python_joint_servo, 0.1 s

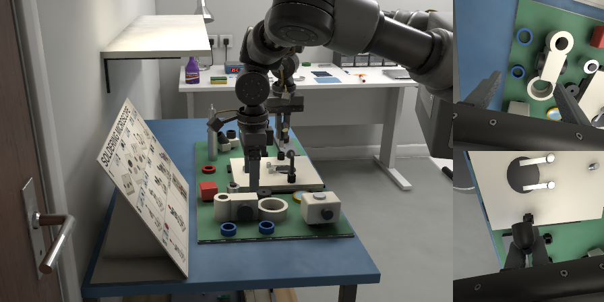R joints 105 19 -111 107 -70 9 61, 496 -141 893, 0 0 -100, 90 44 0, 10. L joints 117 29 -126 110 -61 15 8, 505 234 922, 0 -1 -100, 34 -94 0, 81. Torso joints 679. Camera 304 1162 1360, 25 -89 -37, -96 -27 -1
right.servo_j([1.839, 0.332, -1.944, 1.865, -1.229, 0.158, 1.062])
right.gripper.move(0.010)
left.servo_j([2.040, 0.498, -2.192, 1.917, -1.073, 0.264, 0.132])
left.gripper.move(0.081)
torso.move(0.679)

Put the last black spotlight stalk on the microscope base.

right.servo_j([1.813, 0.329, -1.943, 1.856, -1.229, 0.138, 1.159])
right.gripper.move(0.000)
